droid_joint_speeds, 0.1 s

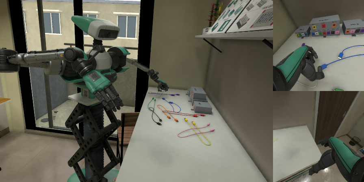R joints 67 106 -51 127 94 -54 57, 416 -336 321, 15 44 -88, 94 -34 -1, 96, tips 15 -12 123, 21 106 124, 4 106 125, -13 107 122, -28 104 102. L joints 90 132 -115 93 118 -24 -1, 196 688 69, 32 -26 -91, -62 -78 0, 18, tips 17 -23 106, 17 -70 108, 6 -43 74, -10 -40 66, -22 -39 60. Torso joints 341. Base. Camera 851 -860 568, -50 81 -29, 84 54 5

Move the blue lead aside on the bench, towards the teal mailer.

[0.00, 0.02, 0.00, 0.01, 0.01, 0.01, 0.00, 0.00, 0.000, 0.000, 0.000, 0.000, 0.000, 0.000, 0.000, 0.000, 0.000, 0.000, 0.000, 0.000, 0.000, 0.000, 0.000, 0.14, -0.06, -0.29, -0.11, 0.02, 0.25, 0.03, 0.80, 0.000, 0.000, 0.000, 0.000, 0.000, 0.000, 0.000, 0.000, 0.000, 0.000, 0.000, 0.000, 0.000, 0.000, 0.000, 0.000, 0.000, 0.000, 0.00]
